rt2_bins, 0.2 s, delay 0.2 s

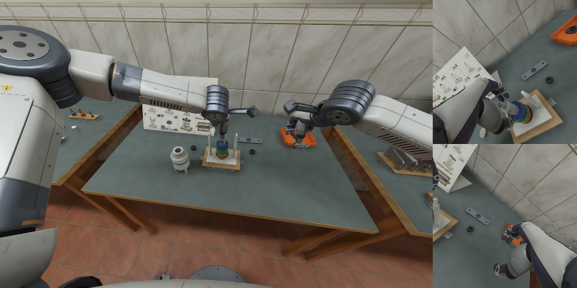R 528 -247 193, 0 0 -100, 100 -7 0, 54, tips 15 12 124, 24 81 126, 6 81 125, -10 40 66, -22 39 60. L 569 4 159, 0 0 -100, -100 8 0, 40, tips 15 -19 124, 24 -74 126, 6 -74 125, -10 -42 59, -21 -40 54. Base. Head 3 45. Camera 131 5 542, 71 4 -70, 6 -100 0

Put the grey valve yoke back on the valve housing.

0 128 128 128 128 128 128 123 128 129 128 128 126 128 129 128 128 127 128 128 128 128 128 128 128 128 128 128 128 148 128 128 128 128 128 128 128 128 128 128 128 129 128 128 128 128 128 128 128 128
